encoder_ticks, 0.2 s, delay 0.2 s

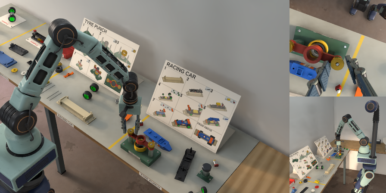R joints 7 36 -26 111 25 39 100, 435 -218 110, 0 0 -100, -52 86 0, 41. Torso joints 397. Base. Camera -517 -988 1414, 60 44 -67, 60 -80 2
2127,2462,1748,3306,2327,2488,3190,41,397,0,0,2048

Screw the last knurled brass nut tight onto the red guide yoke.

2243,2440,1890,3304,2197,2467,2707,41,397,0,0,2048
